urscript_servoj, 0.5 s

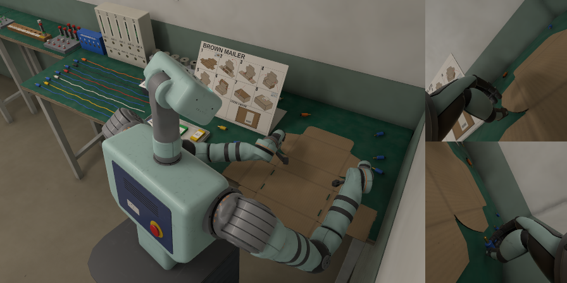R joints 34 23 -1 81 38 -56 -1, 655 -291 33, 38 -13 -91, 88 35 32, 9, tips 12 27 104, 18 49 105, 3 48 105. L joints 45 6 -43 80 -3 -95 102, 598 37 34, 44 15 -88, -84 -27 -47, 20, tips 13 -23 105, 18 -56 106, 4 -55 105. Torso joints 236. Base. Camera -279 -512 1037, 49 53 -70, 70 -72 -5
servoj([0.5898, 0.4096, -0.0239, 1.4163, 0.6691, -0.9859, -0.0201]) # right
rq_move(226) # right
set_thumb([0.012, 0.027, 0.104]) # right
set_index([0.018, 0.049, 0.105]) # right
set_middle([0.003, 0.048, 0.105]) # right
servoj([0.7792, 0.1110, -0.7536, 1.4037, -0.0548, -1.6542, 1.7735]) # left
rq_move(191) # left
set_thumb([0.013, -0.023, 0.105]) # left
set_index([0.018, -0.056, 0.106]) # left
set_middle([0.004, -0.055, 0.105]) # left
set_torso([0.236])
set_base([0.000, 0.000, 0.0000])

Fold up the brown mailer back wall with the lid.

servoj([0.7111, 0.4747, -0.0556, 1.2213, 0.8188, -1.1176, -0.0923]) # right
rq_move(255) # right
set_thumb([0.014, 0.040, 0.100]) # right
set_index([0.018, 0.042, 0.102]) # right
set_middle([0.003, 0.044, 0.104]) # right
servoj([0.7781, 0.1109, -0.7535, 1.4057, -0.0551, -1.6557, 1.7735]) # left
rq_move(192) # left
set_thumb([0.012, -0.022, 0.105]) # left
set_index([0.018, -0.055, 0.105]) # left
set_middle([0.004, -0.056, 0.105]) # left
set_base([0.000, 0.000, 0.0004])
